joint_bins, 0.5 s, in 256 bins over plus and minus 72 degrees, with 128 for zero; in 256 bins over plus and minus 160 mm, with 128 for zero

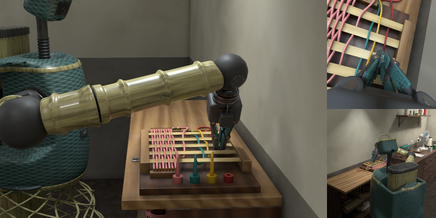R joints 111 53 83 89 -52 -91 -72, 757 -271 62, -15 43 -89, 94 34 1, 7. Torso joints 365. Base. Camera 925 -1334 432, -28 92 -26, 96 29 0

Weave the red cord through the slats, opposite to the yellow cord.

134 125 124 134 111 124 135 0 128 128 128 128
